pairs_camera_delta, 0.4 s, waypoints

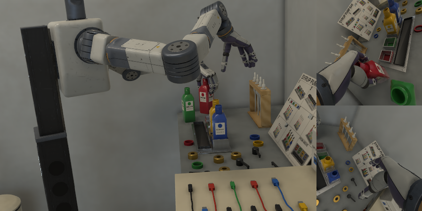R 285 -144 1348, 8 96 26, 86 -20 48, 96, tips 15 -12 123, 21 106 124, 4 106 125, -13 107 122, -28 104 102. L 242 -74 1845, 9 96 26, -70 -13 71, 50, tips 16 -12 125, 21 -77 125, 4 -77 125, -12 -77 121, -27 -73 109. Base. Camera 587, -9 -96 -26

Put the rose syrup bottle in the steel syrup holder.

R: position x=+0 y=+0 z=+0 thumb thumb_x=+0 thumb_y=+0 thumb_z=+0 index index_x=+0 index_y=+0 index_z=+0 middle middle_x=+0 middle_y=+0 middle_z=+0 ring ring_x=+0 ring_y=+0 ring_z=+0 little little_x=+0 little_y=+0 little_z=+0 | L: position x=+7 y=-12 z=-77 rotation rx=-2.3 ry=-27.0 rz=-7.1 grip=-14 thumb thumb_x=+1 thumb_y=-42 thumb_z=-13 index index_x=-1 index_y=+24 index_z=-6 middle middle_x=+0 middle_y=+13 middle_z=-3 ring ring_x=+0 ring_y=+5 ring_z=-1 little little_x=+0 little_y=+0 little_z=+0 | base forward=+0 left=+0 turn_left=+0.0
